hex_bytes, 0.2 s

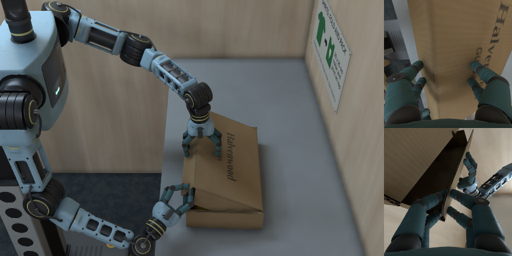R -32 1078 955, 59 -27 76, -74 -57 37, 0, tips 18 -4 130, 19 9 129, -19 3 128, -19 -9 131. L 23 1065 1114, 7 100 -1, 100 -7 -5, 85, tips 18 49 131, 19 -52 131, -19 -52 131, -19 49 131. Base. Camera 1222, -1 66 75, 100 1 0

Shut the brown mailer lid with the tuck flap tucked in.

8097EC805804809776FFF8008008008008008008008008008008008008018078027D78207EB62B800800800800800800800800800800800800800800800
